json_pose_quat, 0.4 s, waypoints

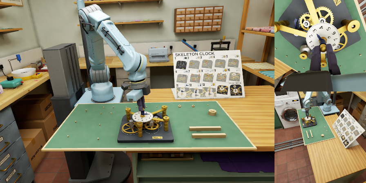R 341 -417 123, 13 -6 -99, -44 -90 0, 13. Base. Camera 364 -1121 482, -6 92 -38, 100 4 -5
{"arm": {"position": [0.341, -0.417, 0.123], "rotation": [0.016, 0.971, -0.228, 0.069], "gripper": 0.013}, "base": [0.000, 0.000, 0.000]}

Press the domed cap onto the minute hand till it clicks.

{"arm": {"position": [0.341, -0.417, 0.135], "gripper": 0.028}}
